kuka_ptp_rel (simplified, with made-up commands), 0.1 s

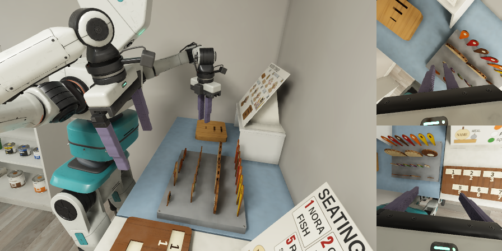R joints 135 83 -93 125 -57 101 -129, 314 -295 280, 17 25 -95, 3 -97 -25, 128. L joints 113 35 -95 109 -74 100 -54, 408 157 198, 4 15 -99, 80 -59 -6, 26. Torso joints 380. Base. Camera 529 -724 531, -19 90 -39, 97 24 7

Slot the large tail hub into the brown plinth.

R: PTP_REL {A1 0.04, A2 -0.03, A3 0.03, A4 0.05, A5 0.04, A6 0.01, A7 0.08}
L: PTP_REL {A1 -0.65, A2 -0.58, A3 -1.00, A4 -1.95, A5 -1.11, A6 -0.38, A7 2.53}
